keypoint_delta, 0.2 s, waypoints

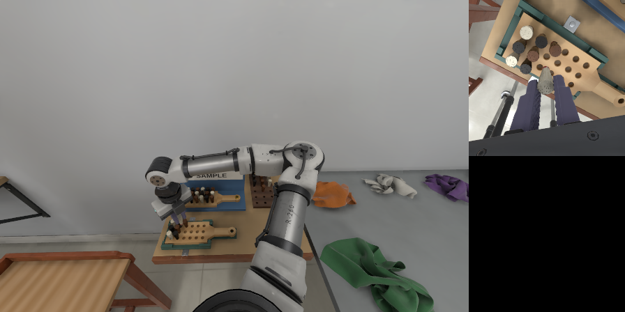R -195 512 313, 1 100 0, 69 -1 72, 17. Base. Camera 648, 0 60 80, 100 0 0

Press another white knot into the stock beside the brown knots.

R502560501511499512487499487 B499500500
